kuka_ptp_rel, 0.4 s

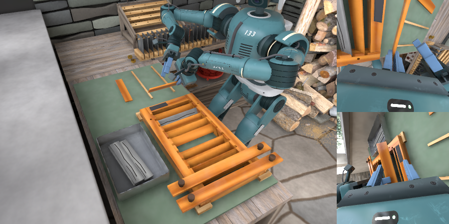R joints 91 52 -89 127 -123 49 -73, 472 -66 978, 58 54 -61, -8 -71 -70, 56. L joints 108 34 -106 105 119 -49 60, 439 4 961, 1 -57 -82, -1 -82 57, 6. Torso joints 323. Base. Camera 883 771 1544, -34 -67 -66, -89 46 0

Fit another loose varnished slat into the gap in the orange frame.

R: PTP_REL {A1 0.99, A2 -2.17, A3 -0.26, A4 -12.71, A5 11.21, A6 11.20, A7 5.83}
L: PTP_REL {A1 7.54, A2 -5.90, A3 -7.27, A4 -2.54, A5 -6.31, A6 -15.54, A7 4.75}
L: GRIP(0.0)
